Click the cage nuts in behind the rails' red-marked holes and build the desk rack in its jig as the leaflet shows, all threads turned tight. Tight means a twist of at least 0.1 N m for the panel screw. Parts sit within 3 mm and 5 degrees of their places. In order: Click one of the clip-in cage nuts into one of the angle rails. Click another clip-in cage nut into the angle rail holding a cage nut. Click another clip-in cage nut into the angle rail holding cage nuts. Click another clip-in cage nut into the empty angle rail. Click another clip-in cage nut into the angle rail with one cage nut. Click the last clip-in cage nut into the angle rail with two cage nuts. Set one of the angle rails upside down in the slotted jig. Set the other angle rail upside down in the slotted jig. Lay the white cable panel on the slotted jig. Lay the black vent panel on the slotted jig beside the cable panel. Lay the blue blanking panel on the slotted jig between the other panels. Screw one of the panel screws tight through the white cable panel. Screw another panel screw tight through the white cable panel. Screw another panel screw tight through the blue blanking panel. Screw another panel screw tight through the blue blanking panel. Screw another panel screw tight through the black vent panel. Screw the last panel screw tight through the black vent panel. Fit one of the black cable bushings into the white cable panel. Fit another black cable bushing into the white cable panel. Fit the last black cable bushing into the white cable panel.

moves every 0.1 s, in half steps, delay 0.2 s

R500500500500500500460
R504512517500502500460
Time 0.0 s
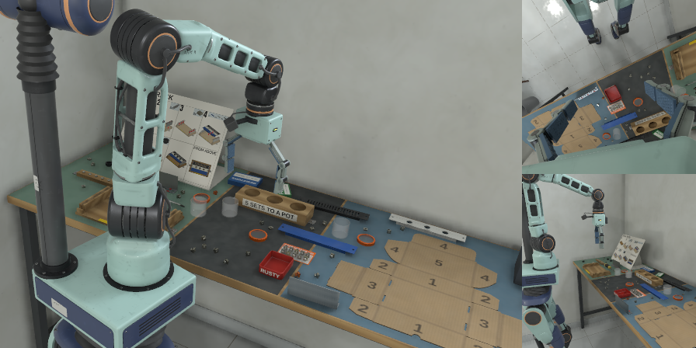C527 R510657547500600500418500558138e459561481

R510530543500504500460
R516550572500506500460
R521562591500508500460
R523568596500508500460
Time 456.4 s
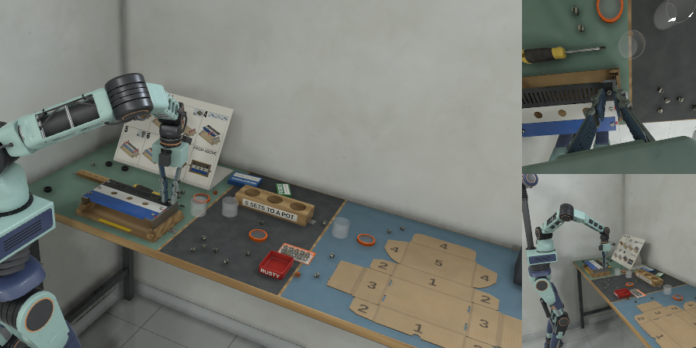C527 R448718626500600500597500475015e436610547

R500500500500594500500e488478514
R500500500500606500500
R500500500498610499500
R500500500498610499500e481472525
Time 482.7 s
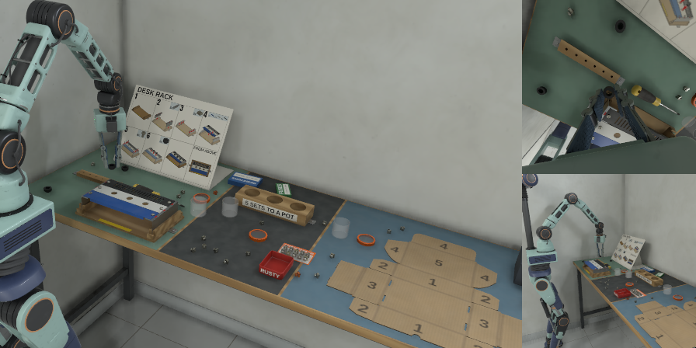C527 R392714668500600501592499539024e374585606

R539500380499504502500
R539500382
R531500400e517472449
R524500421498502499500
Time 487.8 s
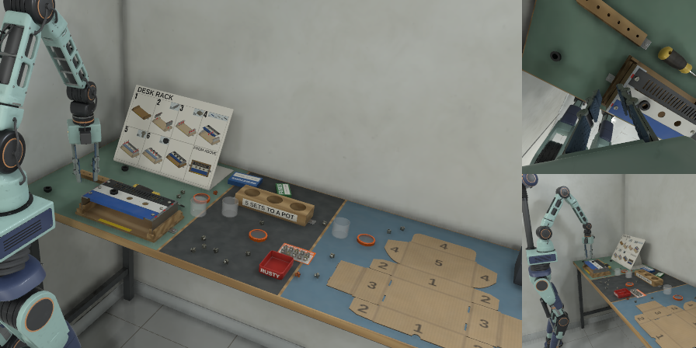C527 R375713644500600500593500538037e366573592

R434500524501498503500
R413500531501496503500
R416500530
R434502524500498500500
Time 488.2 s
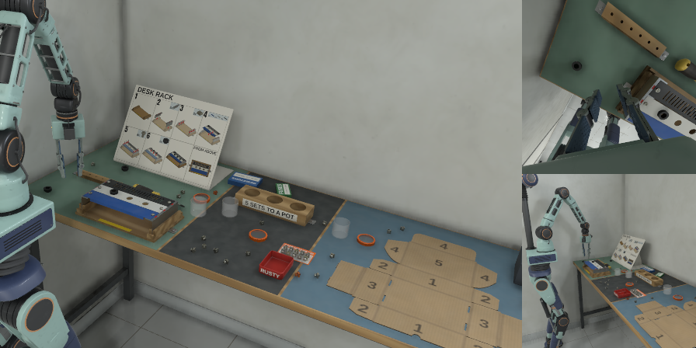C527 R360713649500600500592500539037e359574595

R444506520e459510515
R447516519e449514518
R452534517500498500500e447524528
R462554512e459534537
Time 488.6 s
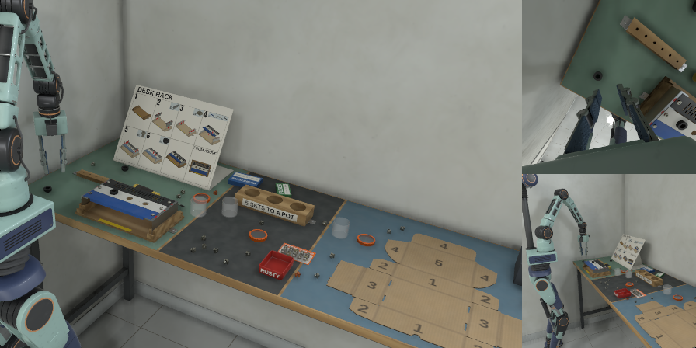C527 R348714653500600500592500540037e353576598

R476562510e470538540
R492558503502500501500e477532534
R500534500e485520520
R500512500
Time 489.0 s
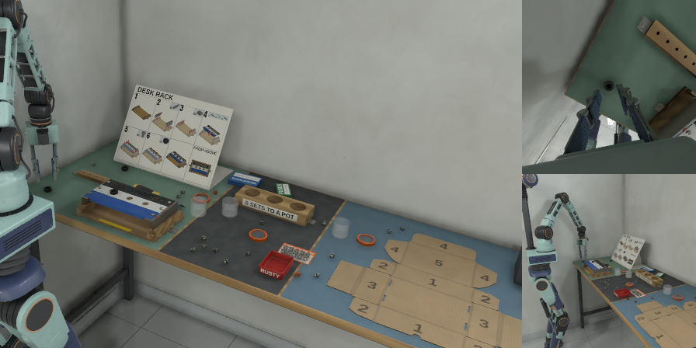C527 R341726656500600499591500541037e343582605

hold
R500500500
hold
hold
hold
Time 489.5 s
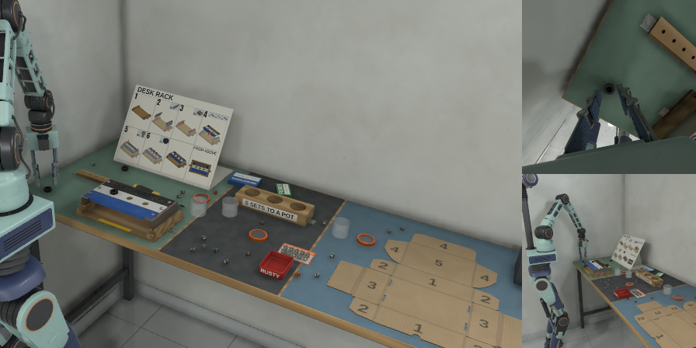C527 R341729656500600500591500541037e341585608

R500518500500500500495
R502534501
R502526501
R499508502
hold
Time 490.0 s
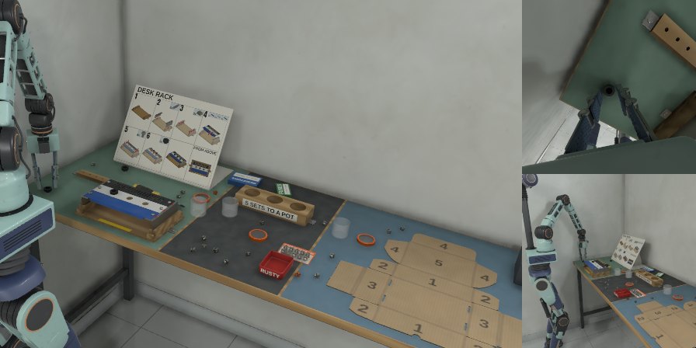C527 R341732656500600500591500541032e341587610

R500500500
R500500500500500500468
hold
hold
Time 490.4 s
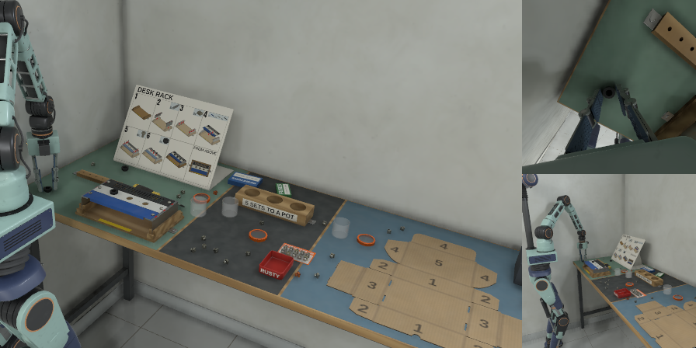C527 R341733656500600500591500541032e341588611

hold
hold
hold
hold
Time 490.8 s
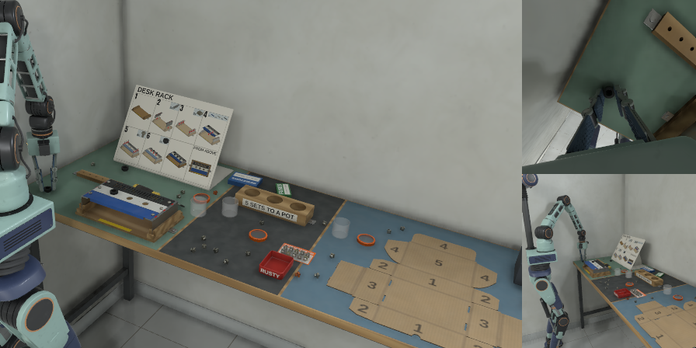C527 R341733656500600500591500541024e341588611

hold
R500466500
R505430498
R527410487
R555414477498500499500
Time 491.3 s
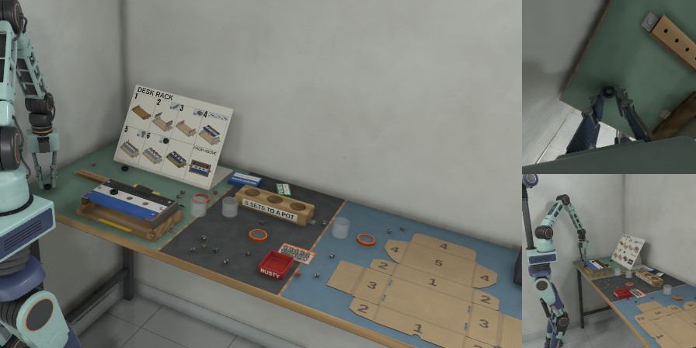C527 R341728656500600501591500541024e341586609

R586442466498502499500
R607476456
R616496451498502499500
R611500453
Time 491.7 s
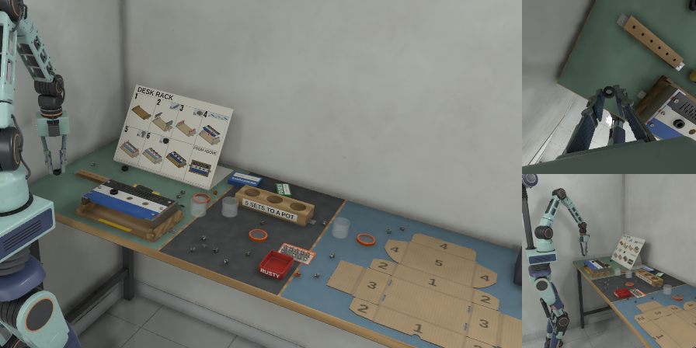C527 R358713649500600501591500540024e350574595

R590500462498502499500
R571502471
R559502477e534498492
R559500477501502498500e534498490
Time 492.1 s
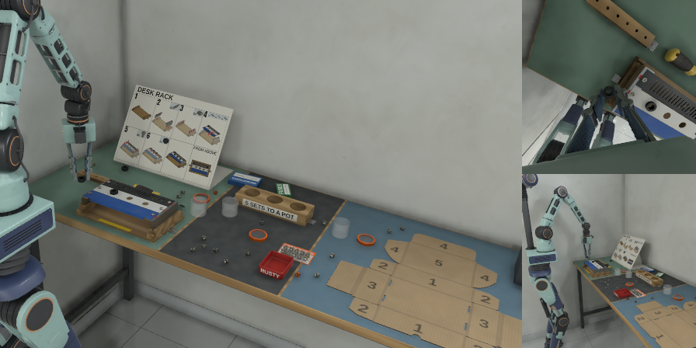C527 R376713641499600500592501539024e358572593

R580498469e539498490
R602500458500502500500
R616502451
R611500453500502500500
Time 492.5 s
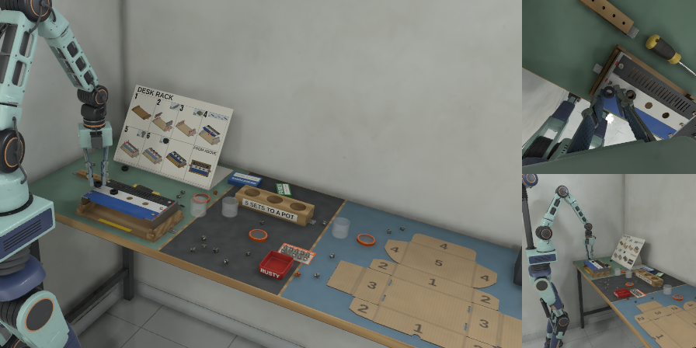C527 R392713635500600500592500538024e365572591

R595500459
R571500471499502497500
R539500484
R515500495
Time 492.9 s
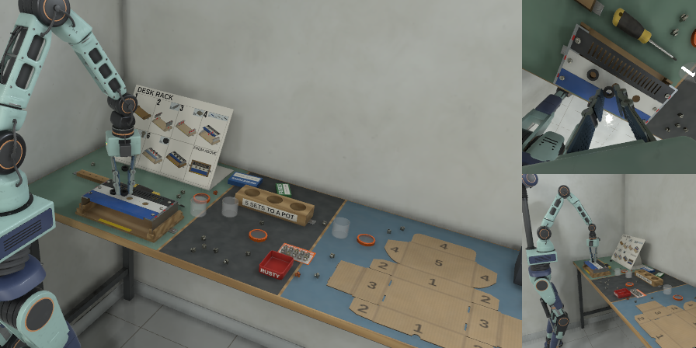C527 R414713626499600500593501537024e377573588

hold
hold
R500500500
hold
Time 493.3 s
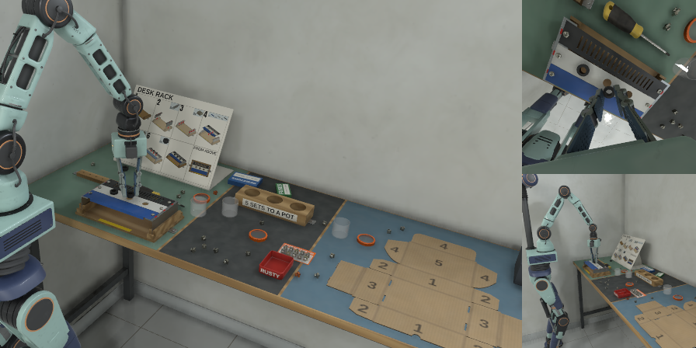C527 R418713625500600500593500537024e379573589

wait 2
R495508513
R490516524
R492518520
R497514507
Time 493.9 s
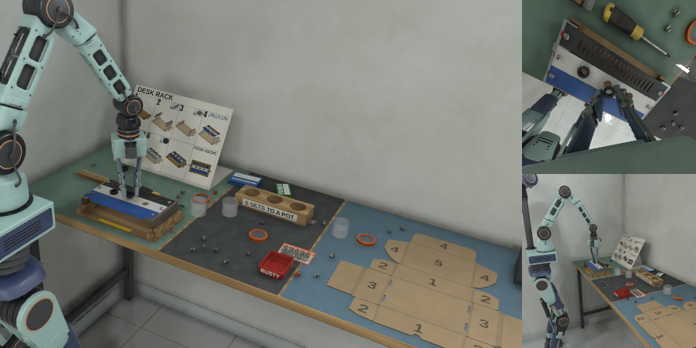C527 R417715626500600500593500537024e379574589

R500510500
R501510498
hold
R500504500
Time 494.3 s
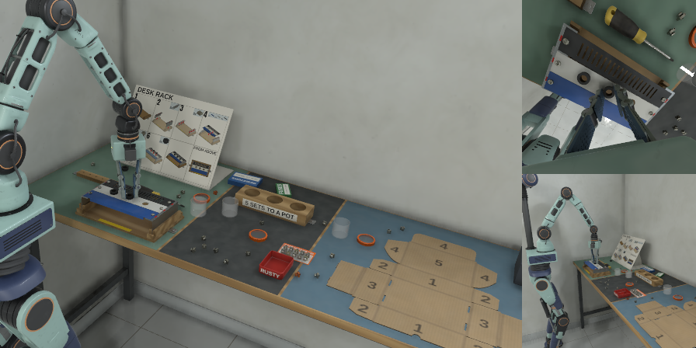C527 R416718628500600500593500537024e380576593

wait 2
R500512500
R500520500
R500528500
R500532500
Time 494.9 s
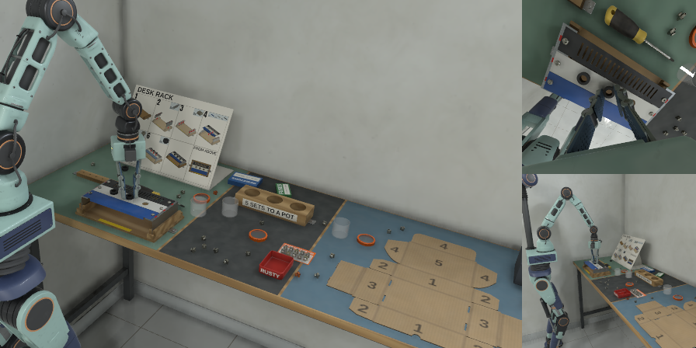C527 R416718628501600500593499537024e380576593

hold
hold
R500514500
R500500500
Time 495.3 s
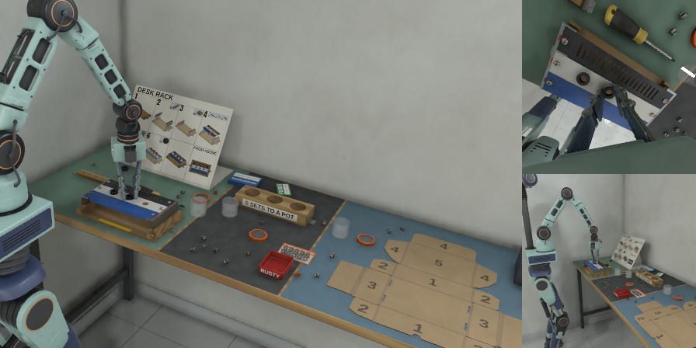C527 R416718628500600500593500537023e381577594

R500496500
hold
hold
R500498500500502500517
R500496500
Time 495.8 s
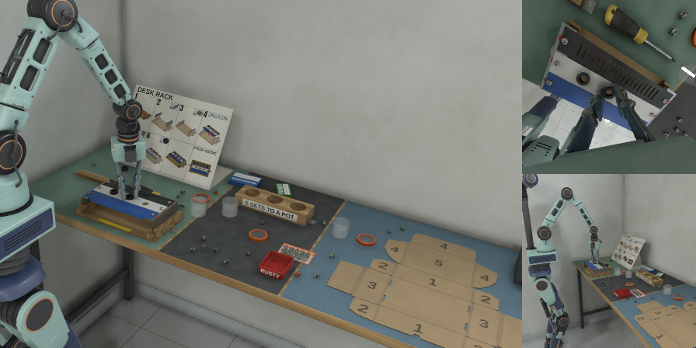C527 R416718628500600500593500537023e380576593

R500484500500500500500
R500476500
R500482500
R500494500
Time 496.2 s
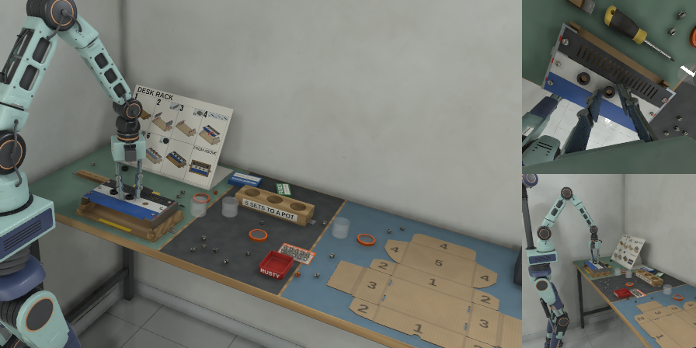C527 R416717628500600500593500536040e380576592

hold
hold
R491496531500500500497
R481490566
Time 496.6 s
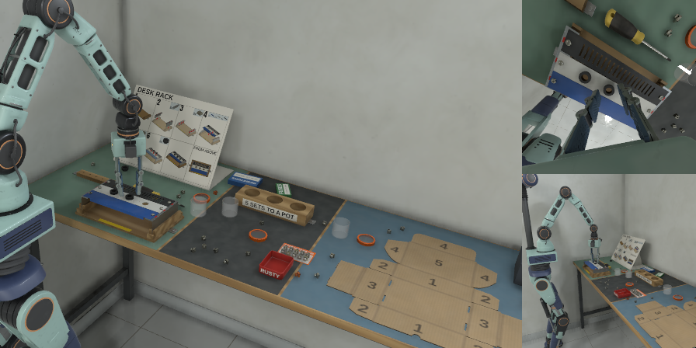C527 R416715628500600500593500537040e379575591

R471492596500498500500
R469498611
R467502616500498500500
R467502614e489540552
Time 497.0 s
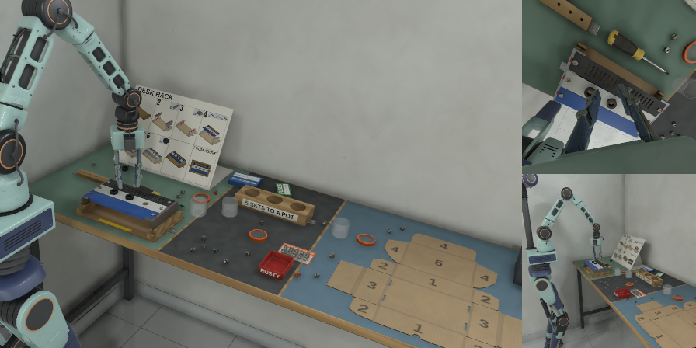C527 R412713643500600500593500537038e375579599

R473500591502498501500
R482500564502498501500
R484500558
R482500568
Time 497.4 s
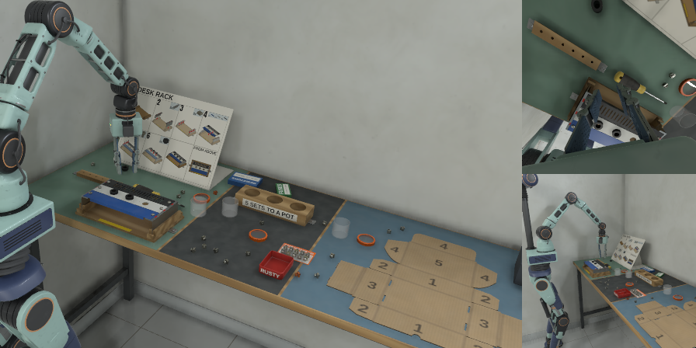C527 R406713664500600499592500538037e373585607

R475500591502498501500
R468502608
R467508616501498498500
R469516611501498498500
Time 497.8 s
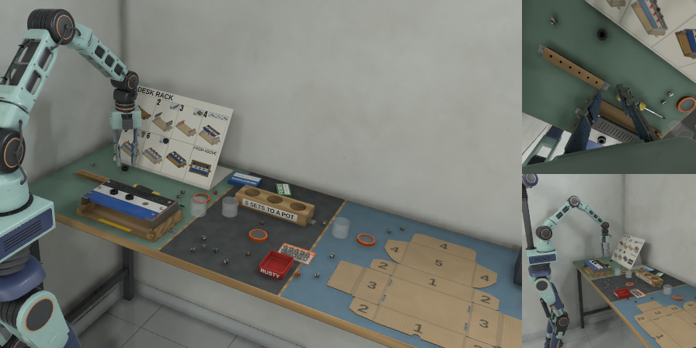C527 R402713679499600500592501539037e371592615

R475536585
R485554557
R495562528
R498556510
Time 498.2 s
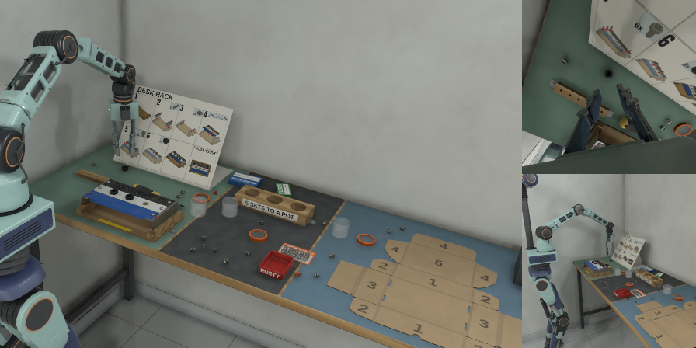C527 R395717701500600499591501540037e369610627

R501536503
R502512501502498501500
R502500501
hold
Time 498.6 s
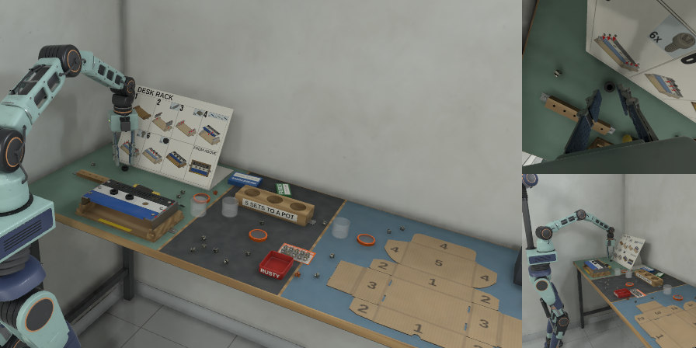C527 R394728705500600499592500540037e370619631

R500500500
hold
hold
R500518504501500498495
R501534507
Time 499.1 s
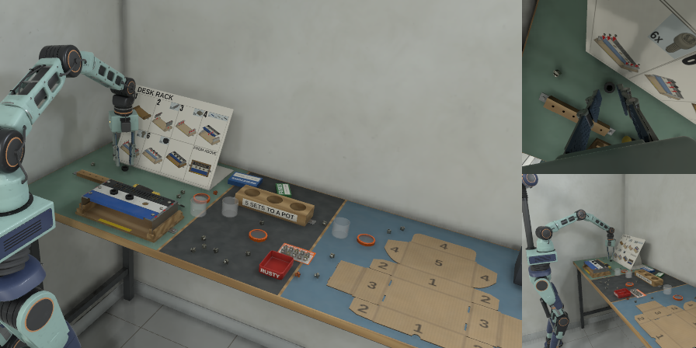C527 R394728705500600500591500541037e370619631

R500528506
hold
hold
R500500500500500500468
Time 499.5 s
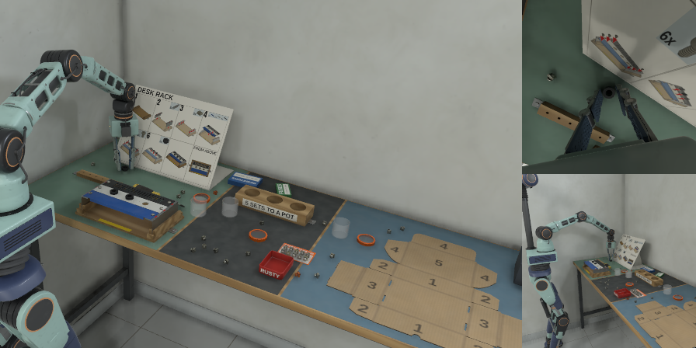C527 R394733706500600500591500541032e370623632

hold
hold
hold
hold
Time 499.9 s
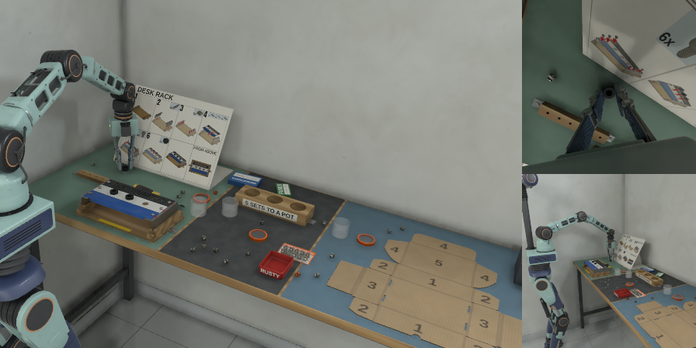C527 R394733706500600500591500541025e370623632

hold
R501466498
R502432494
R511408474
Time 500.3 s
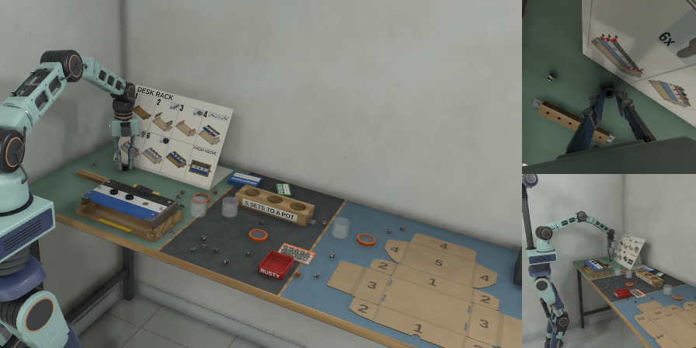C527 R394733706500600500591500541024e370623632

R522414446500502500500
R535440417
R543476397497502501500
R550496386497502501500e527432446
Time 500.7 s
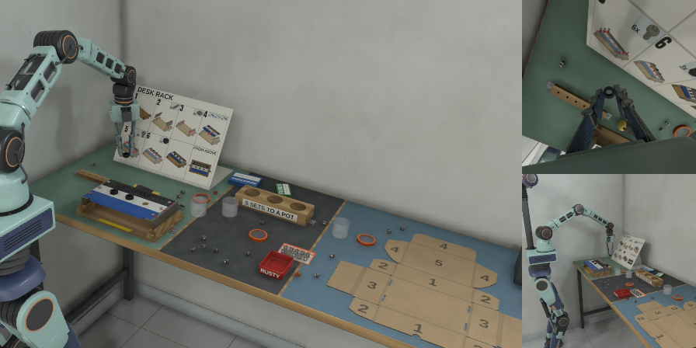C527 R398715699501600502591499540024e369608626

R550500386
R545500393
R538500403498502499500
R529500430
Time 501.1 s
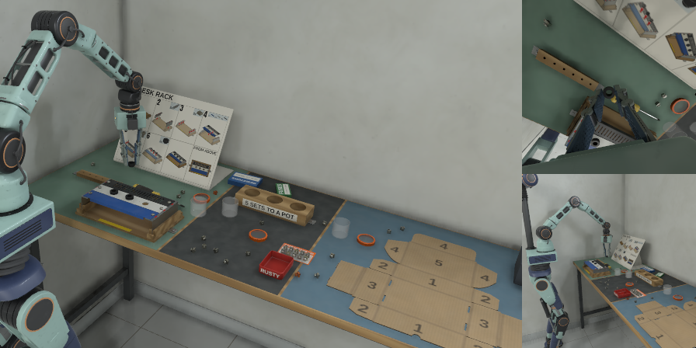C527 R408713674500600501592499540024e374592614

R524500447
R525500439497502501500
R534500419
R543498401
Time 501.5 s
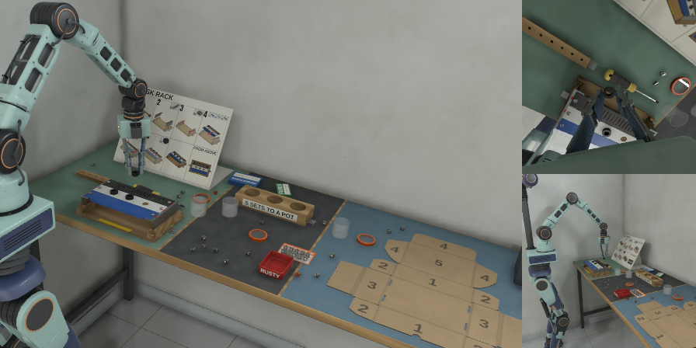C527 R414713659501600501592499539024e377585606

R548500390
R547500387500502500500
R546500389
R539500406498502499500
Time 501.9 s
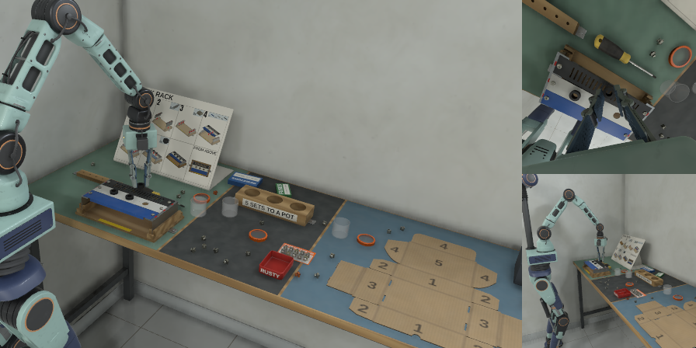C527 R424713638500600501593500538024e381579596

R529500430
R516500461
R508500486
hold
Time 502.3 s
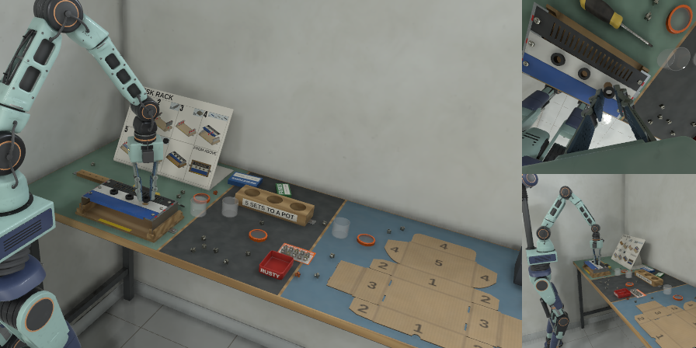C527 R432713619500600501593499536024e386575587

hold
hold
hold
hold
R491508516
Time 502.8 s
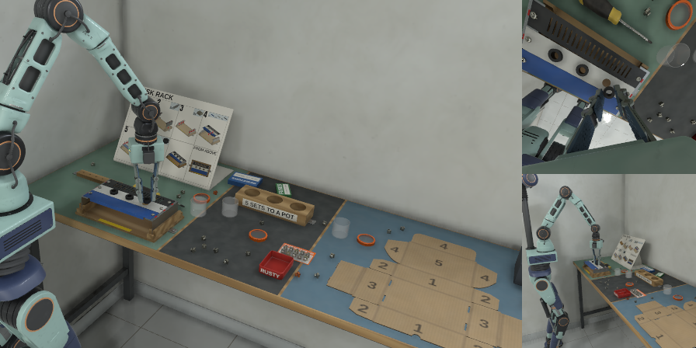C527 R432713619501600500593499537024e386575587

R485516526
R489518521
R497514507
R500510500
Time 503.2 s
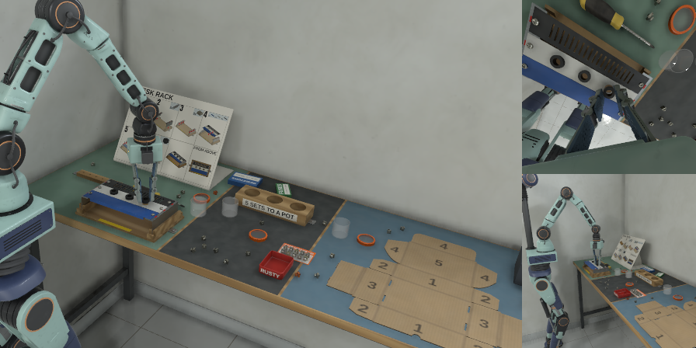C527 R430716622501600500593499537024e386576589

R500510500
hold
hold
R500512500
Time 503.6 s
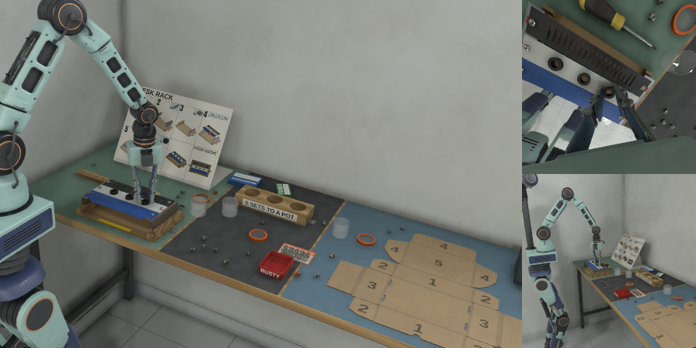C527 R430717622501600500593499536024e387578591

R500520500
R500528500
R499534502
hold
R500530500
